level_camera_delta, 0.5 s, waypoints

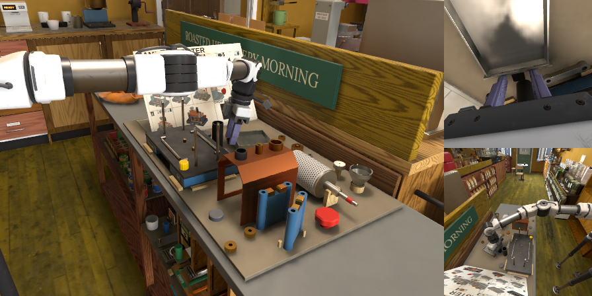R 39 459 968, -20 98 -4, 22 1 -98, 41. Base. Camera 494, 1 46 89, 100 -2 0

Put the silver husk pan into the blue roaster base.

R500507499500500500460
